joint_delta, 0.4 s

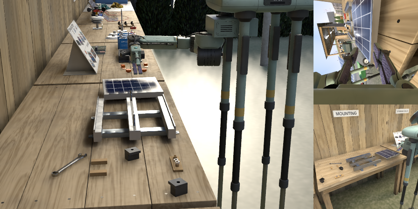R joints 98 88 -89 93 -25 98 -2, 555 -202 90, -5 92 -39, 1 -38 -92, 41. Torso joints 612. Base. Camera 646 2017 599, -8 -95 -31, -100 9 -1

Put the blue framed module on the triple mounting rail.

R496420461497508492477500 B500500500
